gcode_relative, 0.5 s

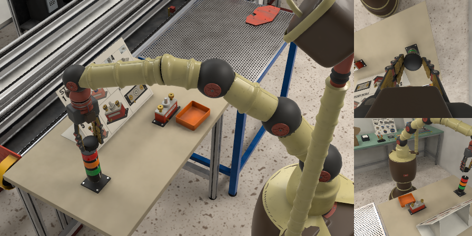R 650 441 258, 1 0 -100, 3 100 0, 54. Base. Camera -318 938 1383, 52 -49 -70, -69 -72 -2

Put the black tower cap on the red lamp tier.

G91 G1 X18.2 Y-2.8 Z-10.8 A0.0 B0.0 C0.0 S43.9
